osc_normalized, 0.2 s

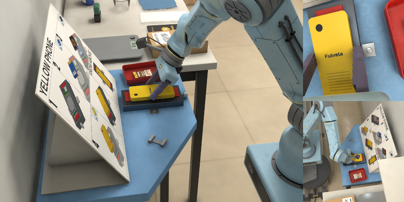R 447 -231 41, 60 2 -80, 1 -100 -2, 57. Camera 549 643 633, -9 -80 -60, -99 13 -2

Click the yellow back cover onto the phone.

[-0.001, -0.001, -0.012, 0.000, 0.000, 0.000, -0.32]
